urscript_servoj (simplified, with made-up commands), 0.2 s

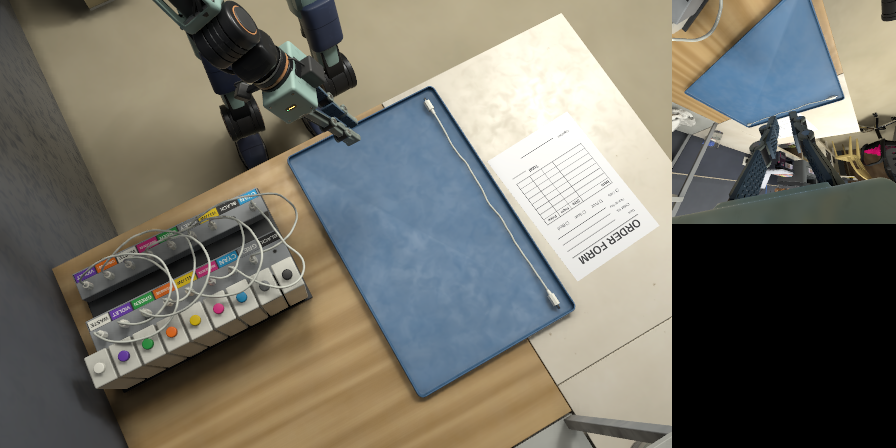R joints 78 47 64 131 -18 17 -83, 460 -15 229, 37 47 -80, -92 33 -23, 21. Torso joints 391. Base. Camera 827 -225 1160, -23 12 -96, 45 89 0
servoj([1.3676, 0.8170, 1.1253, 2.2805, -0.3217, 0.2930, -1.4559])
rq_move(216)
set_torso([0.391])
set_base([0.000, 0.000, 0.0000])

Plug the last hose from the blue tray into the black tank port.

servoj([1.2481, 0.8283, 1.1082, 2.2864, -0.3816, 0.1890, -1.4848])
set_base([0.000, 0.000, 0.0002])
